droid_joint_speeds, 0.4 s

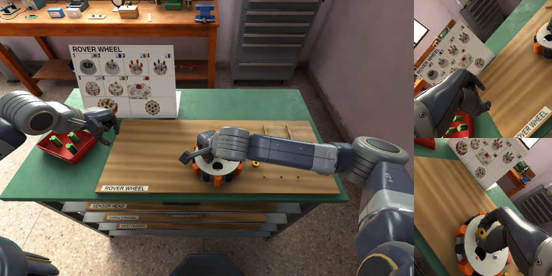R joints 27 66 -95 107 34 -74 63, 450 3 97, 0 1 -100, 93 37 0, 18, tips 16 30 124, 24 63 125, 6 64 125, -10 42 56, -22 42 51. L joints 79 82 -90 109 72 -57 17, 474 297 173, 0 0 -100, -96 26 0, 17, tips 15 -25 124, 15 -69 126, 6 -43 74, -10 -40 66, -21 -39 59. Torso joints 603. Base. Head 0 52. Camera 109 1 637, 61 0 -79, 0 -100 0

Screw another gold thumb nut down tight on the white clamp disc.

[-0.85, -0.23, 0.46, -0.48, -0.32, -1.44, 1.62, 0.97, -0.003, -0.019, 0.008, 0.002, 0.009, 0.003, 0.000, 0.009, 0.006, 0.000, 0.003, 0.000, 0.000, 0.000, 0.000, 0.00, 0.00, 0.00, 0.00, 0.00, 0.00, 0.00, 0.83, 0.000, 0.000, 0.000, 0.000, 0.000, 0.000, 0.000, 0.000, 0.000, 0.000, 0.000, 0.000, 0.000, 0.000, 0.000, 0.000, 0.000, 0.000, 0.000, 0.00, 0.00]
